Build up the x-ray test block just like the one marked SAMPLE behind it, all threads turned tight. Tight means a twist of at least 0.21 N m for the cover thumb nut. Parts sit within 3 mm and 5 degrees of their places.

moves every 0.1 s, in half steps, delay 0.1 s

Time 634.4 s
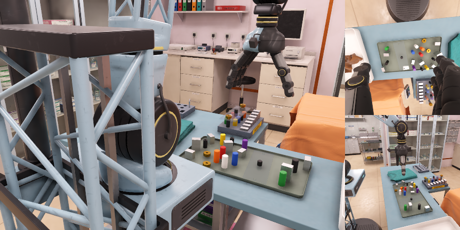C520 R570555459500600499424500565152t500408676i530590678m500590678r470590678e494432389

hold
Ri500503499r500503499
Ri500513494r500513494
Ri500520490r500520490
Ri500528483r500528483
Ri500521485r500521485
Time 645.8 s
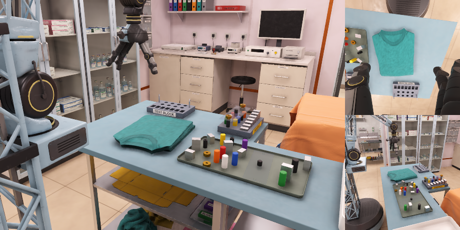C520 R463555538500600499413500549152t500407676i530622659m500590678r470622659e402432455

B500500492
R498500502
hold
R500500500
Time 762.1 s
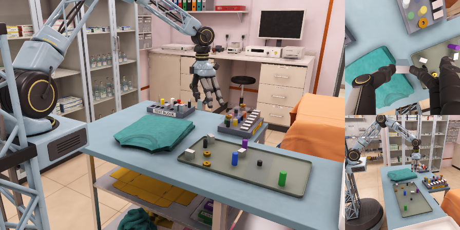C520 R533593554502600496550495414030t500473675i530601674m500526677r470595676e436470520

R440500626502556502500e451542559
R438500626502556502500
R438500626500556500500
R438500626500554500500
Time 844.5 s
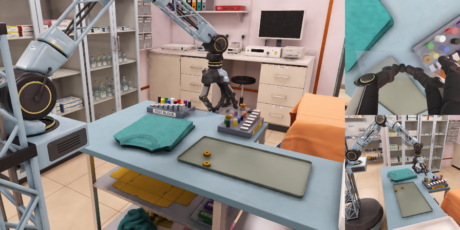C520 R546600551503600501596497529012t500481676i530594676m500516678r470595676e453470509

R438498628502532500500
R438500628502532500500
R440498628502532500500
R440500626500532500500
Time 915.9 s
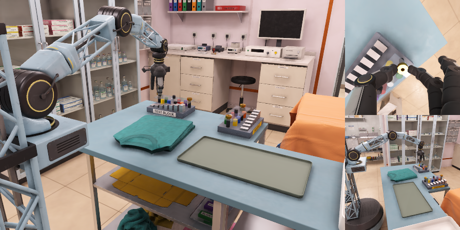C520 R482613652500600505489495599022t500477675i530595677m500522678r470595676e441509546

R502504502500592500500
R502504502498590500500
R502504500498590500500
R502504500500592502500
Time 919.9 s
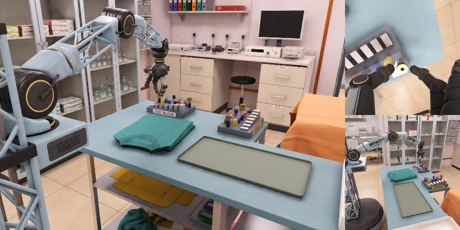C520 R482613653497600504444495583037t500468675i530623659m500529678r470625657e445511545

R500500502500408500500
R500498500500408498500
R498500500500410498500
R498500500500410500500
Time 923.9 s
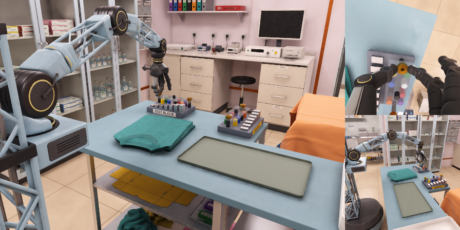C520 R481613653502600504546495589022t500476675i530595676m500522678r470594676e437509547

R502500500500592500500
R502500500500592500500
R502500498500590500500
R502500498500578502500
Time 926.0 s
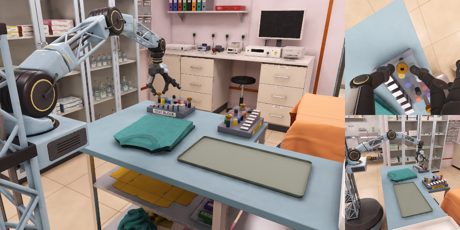C520 R482613652504600503584495554036t500469675i530624657m500529678r470623658e432510550

R500500500500408498500e519494491
R500500500500408500500
R502498498500410500500
R502498498500410500500
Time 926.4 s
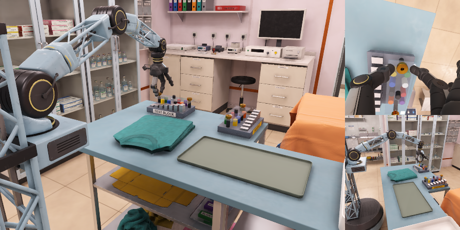C520 R482613653502600505535495594036t500469675i530624657m500529678r470624657e436508548

R500498500500410500500
R502500500500408500500
R502502500500408500500
R502500500502410500500
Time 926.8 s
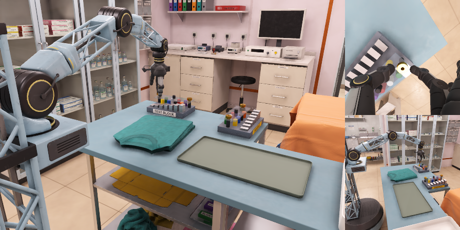C520 R482613652499600504471495596036t500469675i530624657m500529678r470624657e442509546

R500498500502410500500
R500498500500410498500
R500500502500408498500
R500500502500408500500
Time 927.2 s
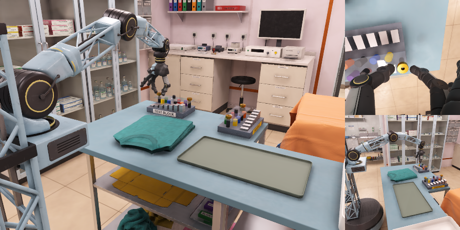C520 R482613652496600503420495559036t500469675i530624657m500529678r470624657e447512544

R502500500500410500500
R500502500500410500500
R498502502500410498500
R500500502500408498500
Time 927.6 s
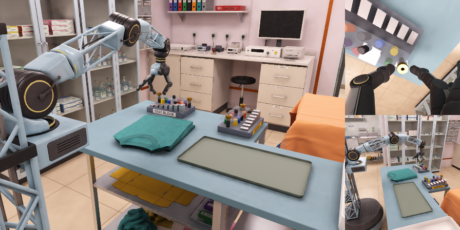C520 R482613653495600500400495499036t500469675i530624657m500529678r470624657e450517545

R500502500500408498500e512524502
R500502500500406500500e526532496
R500500500500404500500m500499500e535536490
R500500500500414500500t500503500m500496500r500501500
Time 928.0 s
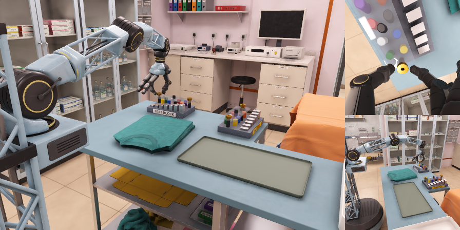C520 R482613653496600496427495432036t500469675i530624657m500529678r470624657e455524545

R498498502502432500500t500504500m500495500
R498500500500458498500m500495500e502508500
Rt500504500m500495500
R500500500500498500500t500504501m500495500
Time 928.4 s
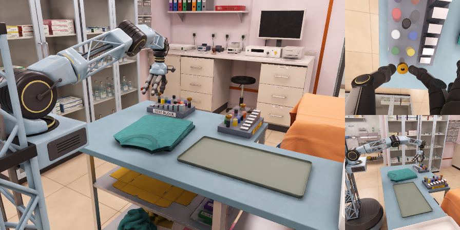C520 R482613653498600495454495411028t500472675i530624657m500524678r470625657e456526544

Rm500500499
Rt500504500m500500499
Rt500503499i500500501m500493498r500499501
Rt500508497i500497503m500484495r500496504
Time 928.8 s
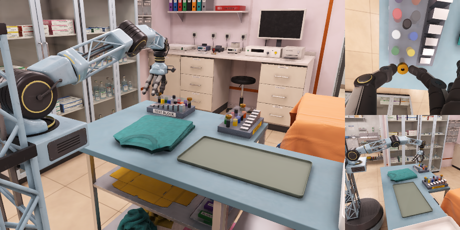C520 R482613653498600496454495411026t500475676i530624657m500524678r470625657e456526544

Rt500512495i500493506m500476492r500493506
R498500500t500513495i500493506m500476491r500492507
Rt500513495i500492506r500492506
Ri500492506r500492506
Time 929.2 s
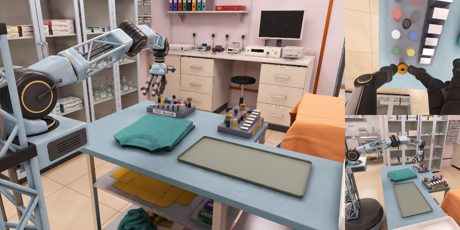C520 R482613653498600495454495412022t500476675i530618662m500522678r470618663e456526544

Ri500492506r500492506
Ri500492505r500492505
R500500500500506500500i500492505
R500500500500524500500i500492505r500497502
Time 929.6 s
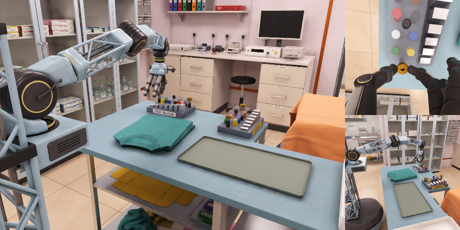C520 R482613653498600495453495412022t500476675i530608669m500522678r470607670e456526544

R500500500500548500500i500492505r500495503
R500500500500574502500i500492504e483480505
R500502500500590502500i500495502r500498501e467468510
R500500500500596500500i500497501r500499501e460464513
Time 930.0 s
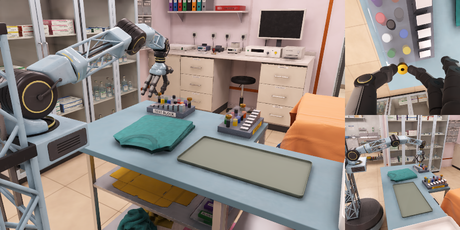C520 R482613653496600497424495436022t500476675i530599675m500522678r470602673e455524544

R500500500500594500500i500497501r500499500
R500500500500592502500
R500500500500592502500m500478492r500501499
R500502500500592502500r500498501
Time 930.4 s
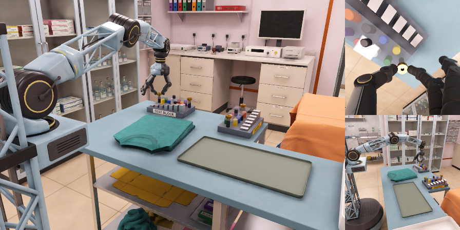C520 R482613652495600500400495496022t500476675i530596676m500522678r470601674e450518545

R500500500500592500500r500496502
R500500500500592500500
R500502500500590502500
R500500500500590502500
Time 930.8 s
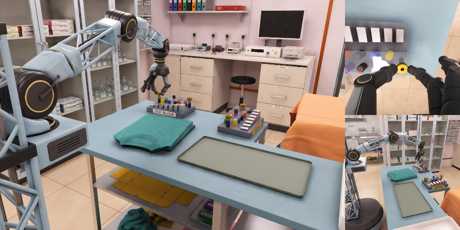C520 R481613652496600503418495558022t500476675i530595676m500521678r470598675e447513545

R502500500500592502500
R502502500498592500500t500514495r500498500
R502500500498592500500
R502502500500590500500r500498501
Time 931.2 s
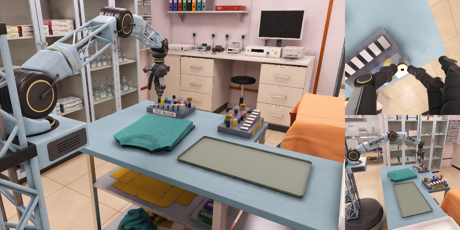C520 R481613653498600505469495595022t500476675i530595676m500521678r470596676e443510545

R500500500500590500500
R502500500500592500500e465496512
R502502500500592502500
R502500500500592500500
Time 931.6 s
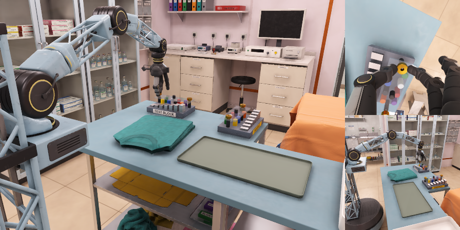C520 R481613653502600505533495594022t500476675i530595676m500521678r470595676e437509547

R502502500500592500500
R502502500498592500500
R502502498500590502500
R502502500500588502500
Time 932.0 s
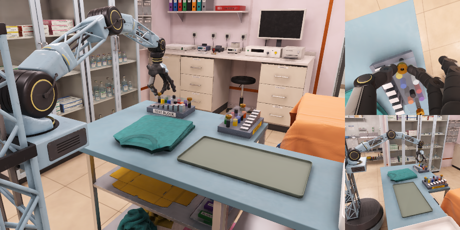C520 R481613653504600503583495556022t500476675i530595676m500521678r470595677e431510550

R502500498500576500500
R502502498498560500500t500511496m500484494
R502502498498534500500t500504499m500494498
Rt500499500m500501500
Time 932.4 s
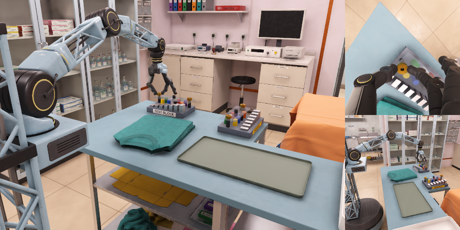C520 R481613653505600501599495510022t500476675i530595676m500521678r470595677e428512552

hold
Rm500501500
Rt500499500m500501500
R500500500t500497500m500503500
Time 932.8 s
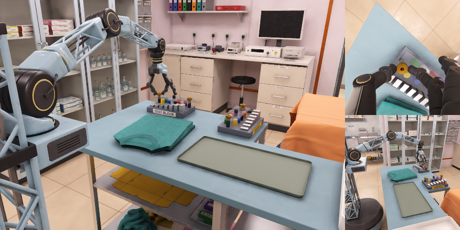C520 R482613653505600500600495508026t500473676i530595676m500523678r470595677e428513552

Rt500494500i500510495m500506500r500510495
Rt500494500i500519489r500517491
Rt500497500i500520488r500517490
R500500500500498500500i500518488r500514490
R500498500500480500500t500501500i500511492r500510492
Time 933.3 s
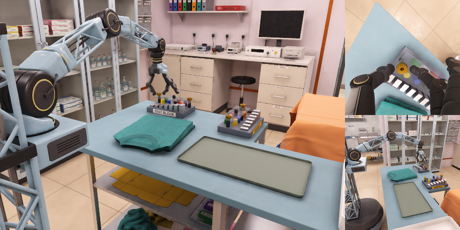C520 R482613653505600500600495508037t500468676i530611667m500529678r470610669e428513552

R500496498502458500500i500507494r500511491
R500496498502434500500i500504497
R500498498500418498500r500505496
R500500500500410498500
